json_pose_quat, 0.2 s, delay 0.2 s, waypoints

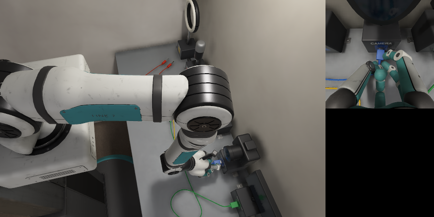R 550 -77 42, 73 0 -68, -55 -58 -59, 18, tips 0 16 125, 24 -7 147, 8 10 147, 13 -17 91, -11 -4 147. Base. Camera 291 -268 936, 11 49 -87, 97 -23 0
{"arm": {"position": [0.550, -0.077, 0.042], "rotation": [0.183, -0.817, 0.417, -0.354], "gripper": 0.018, "thumb": [0.000, 0.016, 0.125], "index": [0.024, -0.007, 0.147], "middle": [0.008, 0.010, 0.147], "ring": [0.013, -0.017, 0.091], "little": [-0.011, -0.004, 0.147]}, "base": [0.000, 0.000, 0.000]}

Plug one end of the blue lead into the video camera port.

{"arm": {"gripper": 0.012, "thumb": [0.000, 0.020, 0.120], "index": [0.024, -0.008, 0.147], "middle": [0.000, 0.001, 0.142], "ring": [0.013, -0.017, 0.093], "little": [-0.001, 0.000, 0.142]}}
